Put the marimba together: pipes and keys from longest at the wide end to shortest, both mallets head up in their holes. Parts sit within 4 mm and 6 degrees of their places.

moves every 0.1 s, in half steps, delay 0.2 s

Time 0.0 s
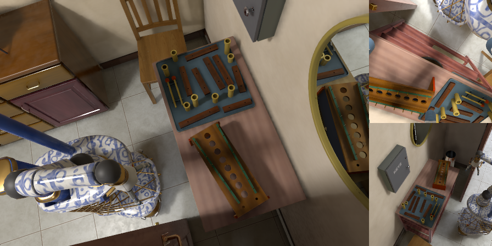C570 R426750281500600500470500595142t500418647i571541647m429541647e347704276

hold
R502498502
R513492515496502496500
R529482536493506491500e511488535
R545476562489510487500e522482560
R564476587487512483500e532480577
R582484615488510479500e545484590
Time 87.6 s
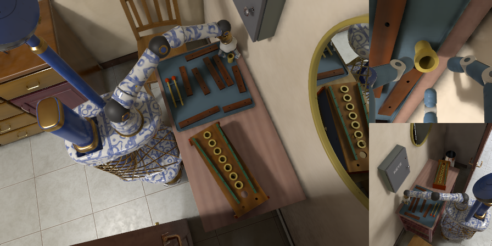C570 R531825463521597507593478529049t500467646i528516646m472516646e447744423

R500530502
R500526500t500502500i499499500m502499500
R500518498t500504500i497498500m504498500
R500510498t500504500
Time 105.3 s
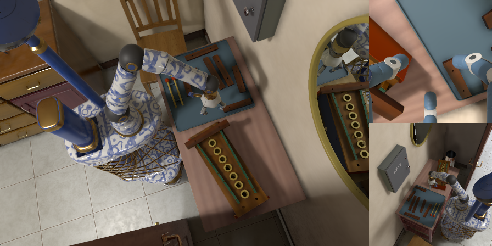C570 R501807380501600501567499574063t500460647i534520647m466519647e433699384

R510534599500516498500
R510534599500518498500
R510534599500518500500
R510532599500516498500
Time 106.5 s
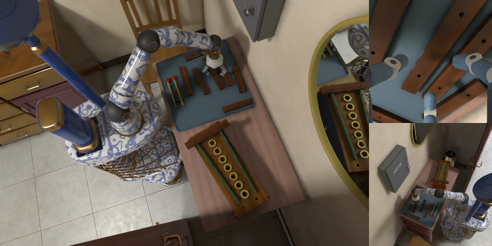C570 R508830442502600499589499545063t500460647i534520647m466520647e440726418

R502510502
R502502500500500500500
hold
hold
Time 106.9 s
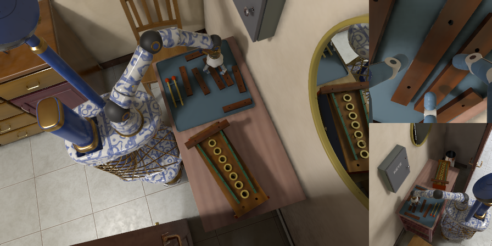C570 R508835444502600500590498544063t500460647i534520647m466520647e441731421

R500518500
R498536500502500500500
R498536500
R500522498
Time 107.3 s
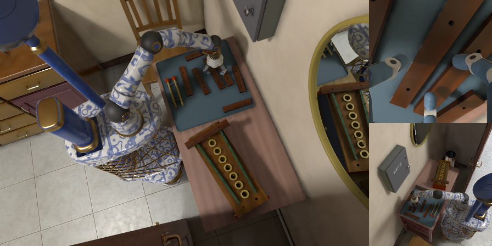C570 R508837445502600499590498544063t500460647i534520647m466520647e442732421

R496510496
R490504495
R486500495
R488498495
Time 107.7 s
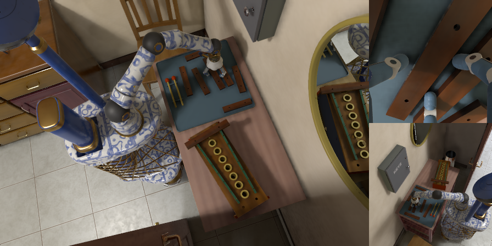C570 R508842444502600500590498544063t500460647i534520647m466520647e443734421

R496500498
R506502502
R508502503
Rt500503500i497498500m503499500
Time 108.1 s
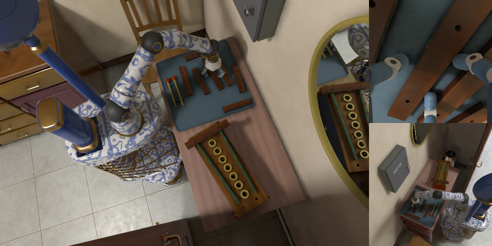C570 R506842444502600500590498544064t500460647i534520647m466520647e442733421

R500502500t500506500i495497500m504497500
R500506500t500508500i493496500m507496500
R498506498t500511500i490494500m510494500
R496502498t500502499i497498499m502499499
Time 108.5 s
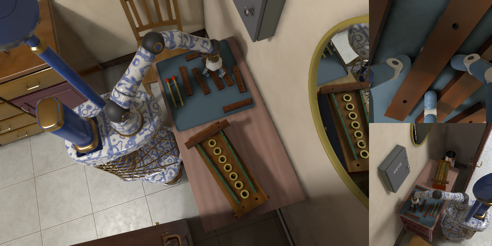C570 R507842444502600500590498544057t500464647i531518647m468518647e443734421

Rt500507498i493496498m506497498
R500504500500500500500t500509497i491494496m508495496
R500502500
Ri494495498m506495498
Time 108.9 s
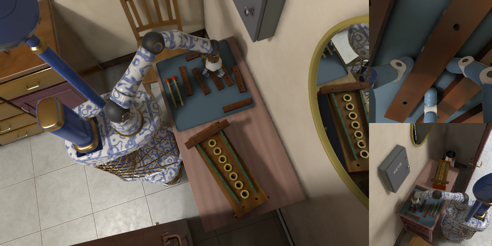C570 R506843444502600500590499544045t500468646i525515646m474515646e443734421

R502498500t500509498i497495499m503495500
R502484500i498495499m502495500
R500462496t500510497
R499434488
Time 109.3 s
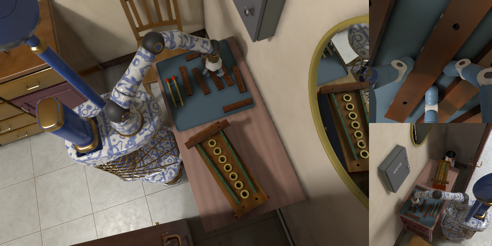C570 R507842444502600500590499544039t500469647i521514645m478514645e443733421

R500416476i499494498m502494498e478450480
R500410456e476444472
R497416442
R497432436500508502500i499493499m501494499
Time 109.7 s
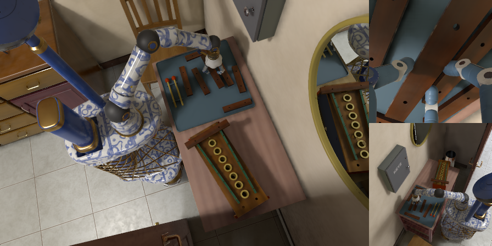C570 R506828440502600500590498544039t500469647i521514645m479514645e440726418

R499450438500518502500
R498464444498526500500
R498472448498534500500i500494499m500493499
R498476448500538500500
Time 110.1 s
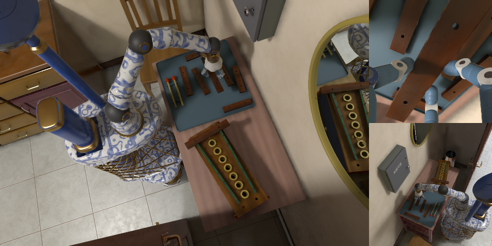C570 R506815426502600501593498536039t500469647i521514645m479514645e436715410

R500480444500538502500
R499478434500536502500
R498478424500536500500
R497478413500538500500e492482477
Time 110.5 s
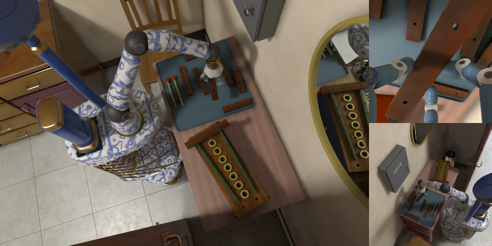C570 R505810414501600500600499509039t500469647i521514645m478514645e433710406

R495478407498538500500
R495480405498536502500
R498478404500536502500
R498478402500538500500
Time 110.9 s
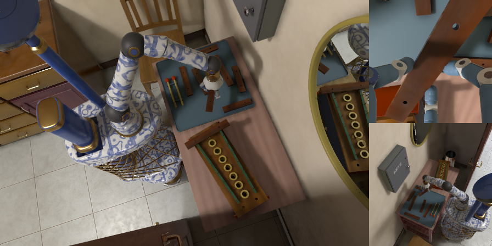C570 R504805396502600500598498481039t500469647i521514645m478514645e432706401

R496478403500538500500
R496480403498536500500
R498480404498536500500e512496481
R498478404500536500500e516500481
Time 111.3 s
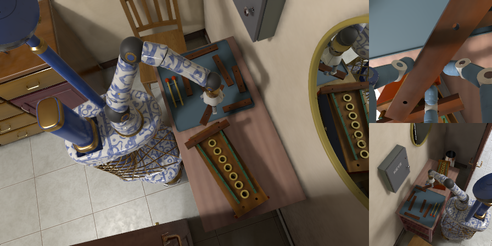C570 R503801375501600501589499454039t500469647i521514645m478514645e432702393

R497480406500536502500
R497480407500536502500
R497482415500538500500
R497488434498538500500
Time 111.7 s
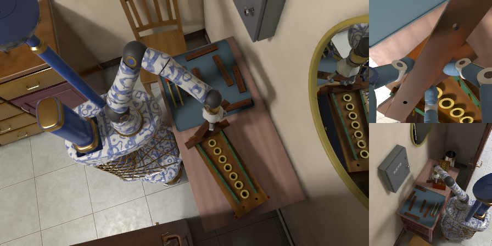C570 R503797354501600501573500432039t500469647i521514645m478514645e435702388

R498496448498534500500
R498508446500524500500
R499518438500512500500
R498526454
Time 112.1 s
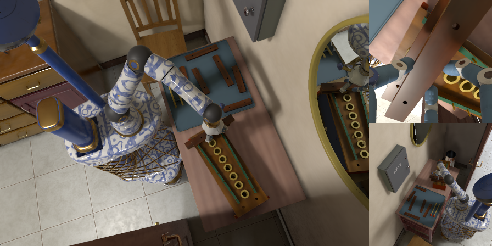C570 R502796338501600500552500414039t500469647i521514645m478514645e441704383

R500528478
R498518494
hold
hold
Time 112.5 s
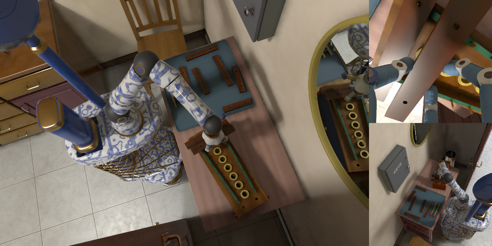C570 R502801331501600500550500414039t500469647i521514645m478514645e445706381

R500500500
hold
R498504498498500502500
R494506496498500504500
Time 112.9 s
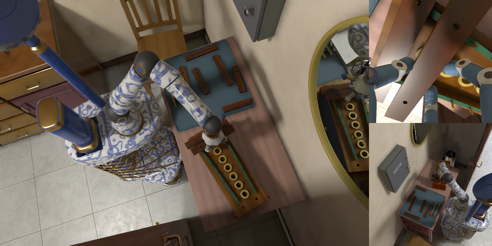C570 R502801331501600500551500414039t500469647i521514645m478514645e445706381

R496506496
R500506498
R500510500
R500512500
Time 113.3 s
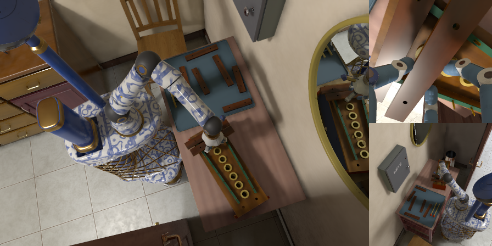C570 R501802331499600499551500414039t500469647i521514645m478514645e446707381

R500512500
R498512500
R498512500
R500510500
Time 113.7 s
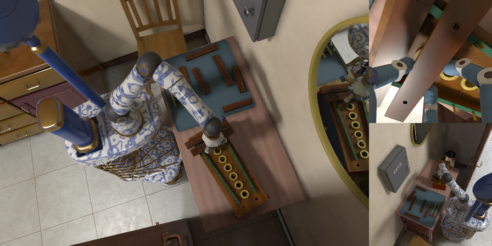C570 R501806331499600499551500414039t500469647i521514645m478514645e448708381

R502506500
hold
hold
hold
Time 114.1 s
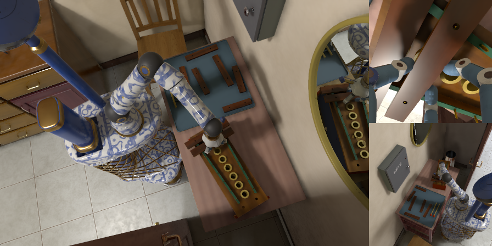C570 R501807331499600499551500414039t500469647i521514645m478514645e448708381

Rt500505499i500497500m500497500
Rt500501500i499500500m501500500
Rt500499500i501500500m499500500
Rt500498500i502500500m498500500
hold
Rt500499500
Rt500495500i504501500m496501500
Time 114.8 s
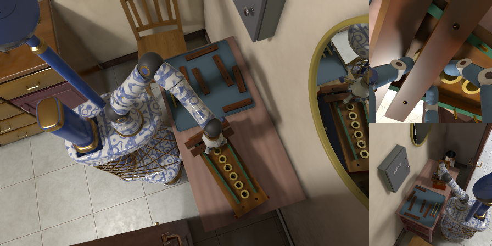C570 R501807331499600499551500414042t500468647i522515646m477515646e448708381

R500496498t500494500i504502500m495502500
R502486496t500493500i504502500e500502504
R502470500t500494500i502501500m499501500
R503454514t500495500i505502500m496502500
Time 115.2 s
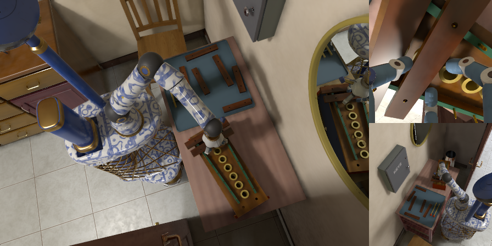C570 R501806330499600499551500414051t500463647i526517646m473517646e448708381

R505438535t500498500i506503501m494503501
R508444555500496500500t500499500i506502501
R511468569500490500500t500501500
R513490567500480502500i503501500m498500500
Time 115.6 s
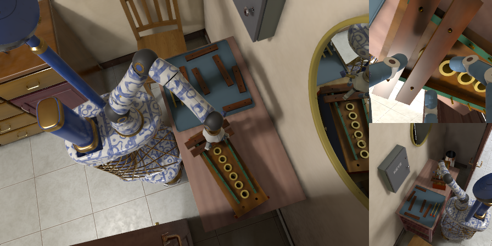C570 R502796335500600499551499414060t500459647i531519646m469519646e444706382

R509502559500470502500
R510510557502466500500m499500500
R511518565502464500500
R514526577500462500500e496506528
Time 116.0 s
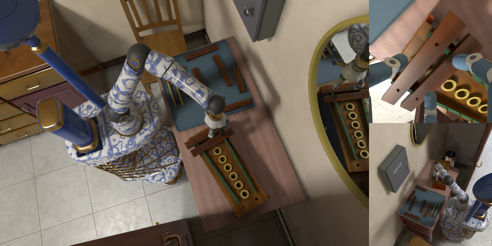C570 R505794349499600498565499424063t500460647i534520646m466520647e439704387

R515532591500464498500e497510534
R514536599502464498500e499514534
R516536600502464500500
R516536600500464500500
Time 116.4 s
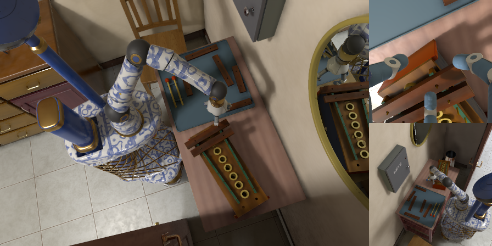C570 R508800367500600498583499444064t500460647i535520646m466520647e438705392

R516536600500464500500
R516536600502464498500
R516536600502466498500
R516536600502466500500
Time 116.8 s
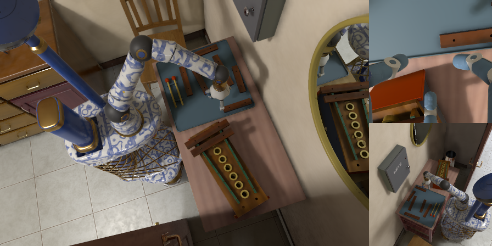C570 R511808388500600498595500469064t500460647i535520646m466520647e439709400

R516538600502464500500
R516538600502464498500
R516536600502464498500e513544537
R516536600502464498500
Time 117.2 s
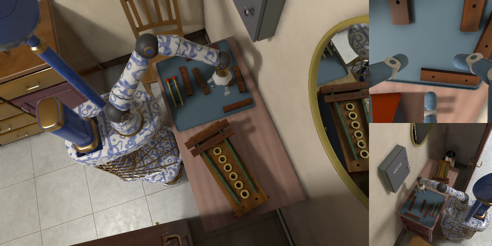C570 R516817413501600499600499498064t500460647i535520646m466520647e443719408

R516538598502464498500
R515534591502464500500
R512528577502464500500
R511528565502470498500
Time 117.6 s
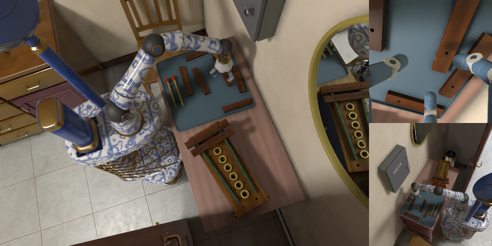C570 R519824432501600499597499522064t500460647i535520646m466520647e446727414

R509532559502480498500
R508536547502488498500
R506536527
R503524512
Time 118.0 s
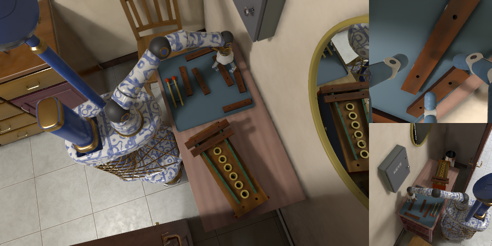C570 R521830446501600500591499541064t500460647i535520646m466520647e450738418

R502510504
hold
hold
hold
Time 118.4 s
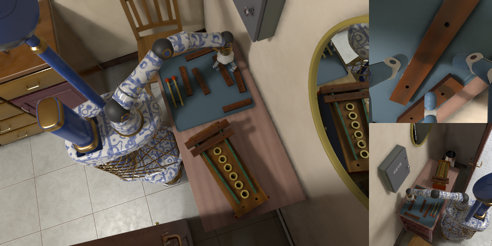C570 R522835449502600500591498542064t500460647i535520646m466520647e451743419

hold
R500514500
R500530500
R500532500
R500526500t500503500i498499500m502498500
